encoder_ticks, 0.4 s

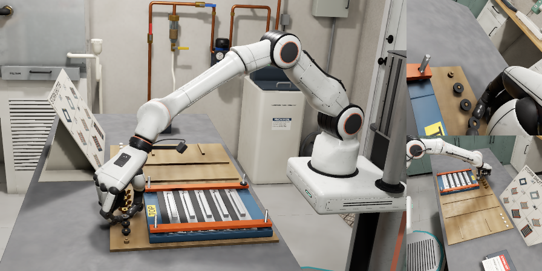R joints -14 43 77 23 34 -58, 774 263 5, 0 0 -100, 77 64 0, 6, tips 24 45 154, 26 82 155, 9 62 95, -14 57 85, -30 57 76. Torso joints 475. Base. Camera 796 1361 645, -19 -92 -34, -98 18 5
1885,2535,2926,2312,2437,1388,6,24,45,154,26,82,155,9,62,95,-14,57,85,-30,57,76,475,0,0,2048

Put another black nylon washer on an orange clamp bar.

1900,2504,2921,2304,2508,1320,0,25,49,152,26,79,155,9,63,90,-15,59,81,-30,58,74,475,0,0,2048
